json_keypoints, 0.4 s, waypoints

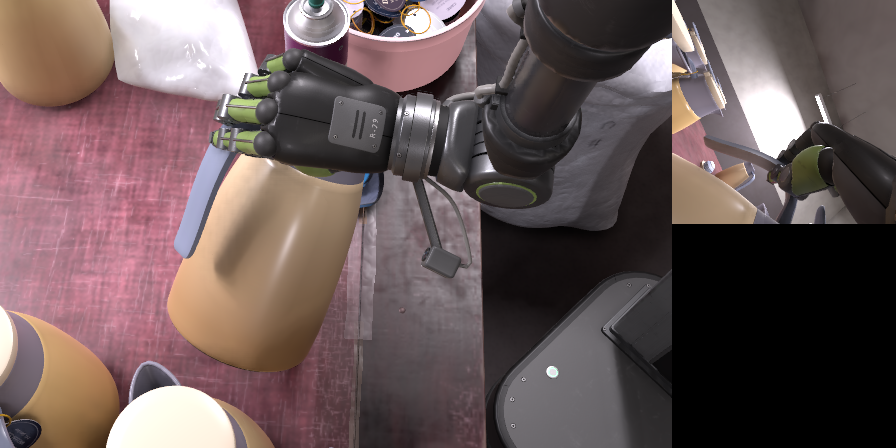R 406 -438 292, 31 -78 -55, 61 -28 74, 1, tips 22 39 113, 23 58 112, 5 54 111, -12 48 56, -25 45 51. Camera 576 -144 845, -29 -30 -91, -74 67 2
{"arm": {"points": [368.8, -345.0, 357.4, 399.2, -435.4, 283.7, 412.2, -441.4, 299.6], "thumb": [22.1, 38.6, 112.8], "index": [23.4, 58.2, 111.7], "middle": [4.5, 54.0, 110.8], "ring": [-12.0, 47.5, 55.7], "little": [-25.5, 44.8, 51.3]}}

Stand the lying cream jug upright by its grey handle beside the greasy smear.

{"arm": {"points": [389.0, -336.9, 344.4, 428.5, -435.1, 286.9, 443.1, -435.2, 300.6], "thumb": [23.9, 77.3, 88.8], "index": [22.6, 40.2, 104.1], "middle": [5.6, 44.5, 106.1], "ring": [-12.0, 47.6, 55.4], "little": [-25.3, 44.9, 51.4]}}
